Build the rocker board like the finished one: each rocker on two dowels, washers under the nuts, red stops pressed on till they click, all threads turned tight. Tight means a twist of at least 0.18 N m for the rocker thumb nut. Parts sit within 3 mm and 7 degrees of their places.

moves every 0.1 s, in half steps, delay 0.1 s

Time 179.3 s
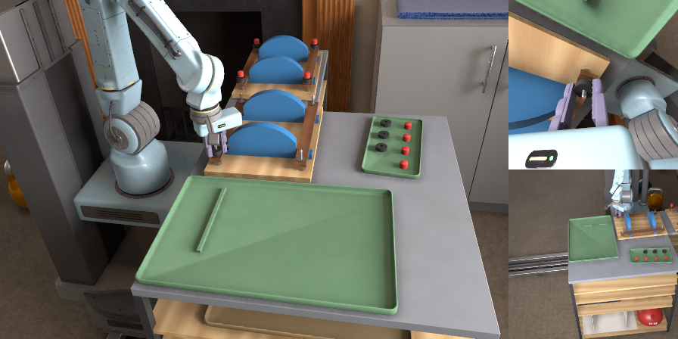C535 R466652479501600500409501458025e412550513

R499500510500592500500
R501500510500592500500
R503500510500594500500
R505500509502592500500
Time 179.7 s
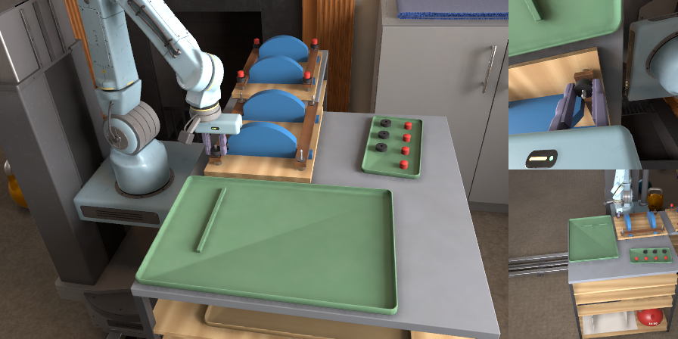C535 R466652481501600499403501526025e411550514

R507500509502592500500
R509500507500594500500
R509500505500594500500
R512500504500594500500
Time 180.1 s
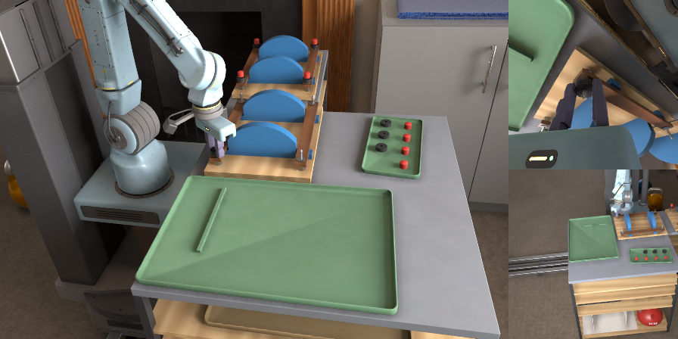C535 R467652483501600500444501583025e411550514

R512500502500594500500
R512500500500596498500
R512500498500596498500
R513500496500596500500
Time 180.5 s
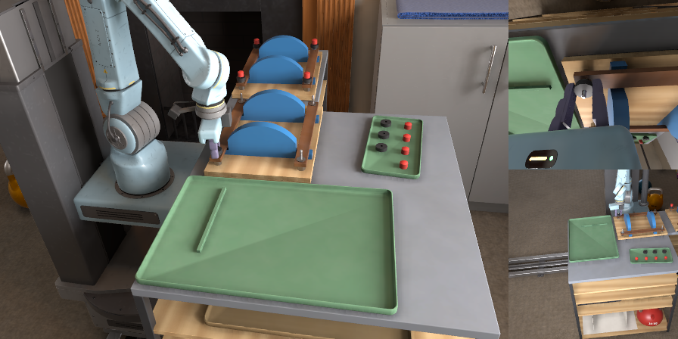C535 R469652484501600499513500599025e413550514

R513500494500598500500
R511500492500596498500
R510500489500596498500
R508500487500598498500
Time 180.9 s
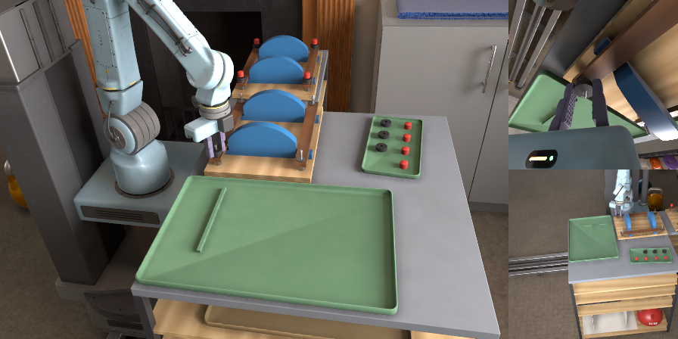C535 R471652483501600499576500565025e415550513

R506500485500600498500
R504500484500600498500
R502500484500600498500
R498500484500602498500
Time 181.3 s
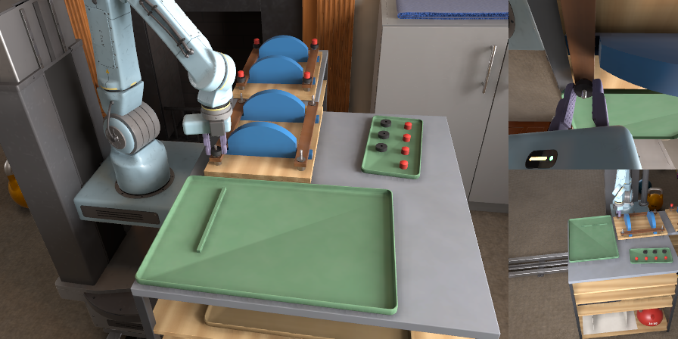C535 R472652481500600500600500494025e417550512

R496500485500600498500
R494500485500600500500
R492500487500600500500
R490500488500600500500
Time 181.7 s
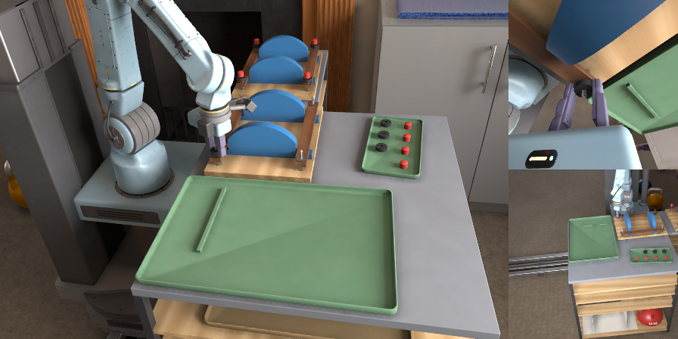C535 R471652479501600500568499426025e417550512

R489500492500602500500
R487500494500602500500
R486500496500600500500
R488500498500586500500
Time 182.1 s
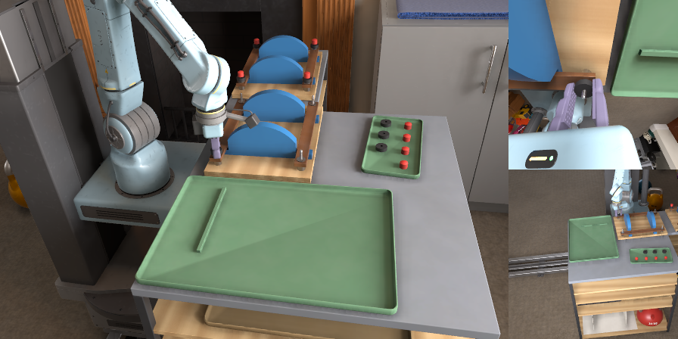C535 R469653478501600500497500400025e416550512

R492500499500544500500
R496500497500512500510
R496500497500500500509
R501500496500484500500
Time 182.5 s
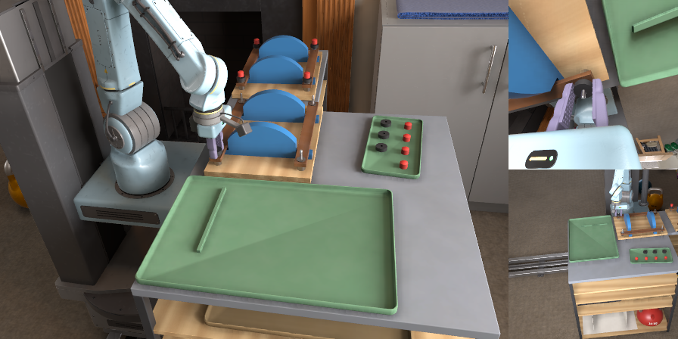C535 R468653477501600500468500405032e415550513

R507500495500446500500
R511498495500416500500
R512498500500404500500
R514500502500400500500
